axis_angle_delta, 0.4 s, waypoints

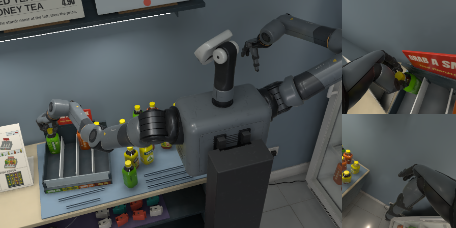R 440 -299 497, 0 0 -100, 100 -1 0, 96, tips 17 -13 122, 29 106 123, 6 107 125, -18 107 121. L 649 607 169, 2 2 -100, -67 -74 -3, 23, tips 17 -27 123, 25 -67 125, 6 -67 125, -14 -43 57. Camera -858 415 1476, 73 -19 -66, -28 -96 -3

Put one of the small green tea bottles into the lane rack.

right position: 0.1 0.1 0.0; thumb: 0.0 0.0 0.0
left position: -1.5 -0.8 3.3; gripper: 4.0; thumb: 0.0 0.9 0.0; index: 0.1 -0.8 0.0; middle: 0.0 -0.8 0.0; ring: 0.0 0.1 0.5
